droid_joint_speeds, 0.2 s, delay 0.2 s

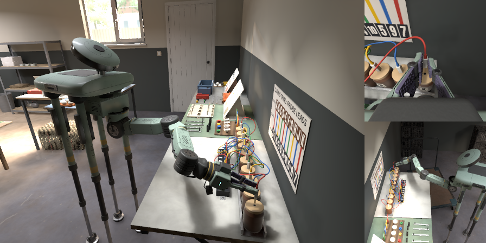R joints -8 101 93 62 -36 -81 -84, 1024 -159 1003, 83 39 -41, 42 -91 0, 11. Torso joints 601. Base. Camera 1137 -780 1501, -49 79 -38, 86 51 -3

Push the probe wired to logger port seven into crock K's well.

[-0.01, -0.02, 0.14, 0.03, -0.02, 0.06, -0.13, 1.00, 0.002, 0.000, 0.000, 0.00]
